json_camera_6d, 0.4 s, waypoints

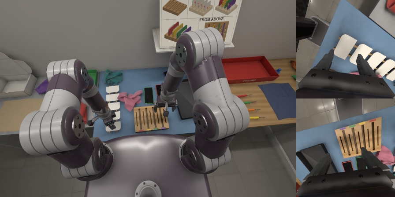R 95 63 770, 0 50 87, -100 4 -3, 94. L -232 149 824, 0 49 87, -44 -78 44, 71. Base. Head -3 60. Camera 1669, 0 -50 -87
{"right": {"position": [0.095, 0.063, 0.770], "rotation": [0.051, 0.866, -0.497, -0.999, 0.045, -0.025], "gripper": 0.094}, "left": {"position": [-0.232, 0.149, 0.824], "rotation": [-0.898, 0.383, -0.217, -0.440, -0.782, 0.441], "gripper": 0.071}, "base": [0.000, 0.000, 0.000], "head": [-0.051, 1.051]}

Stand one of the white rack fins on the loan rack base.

{"right": {"position": [0.094, 0.062, 0.771], "rotation": [0.051, 0.866, -0.497, -0.999, 0.044, -0.025], "gripper": 0.094}, "left": {"position": [-0.233, 0.172, 0.842], "rotation": [-0.989, 0.128, -0.075, -0.148, -0.861, 0.486], "gripper": 0.068}, "base": [0.000, 0.000, 0.000], "head": [-0.053, 1.048]}
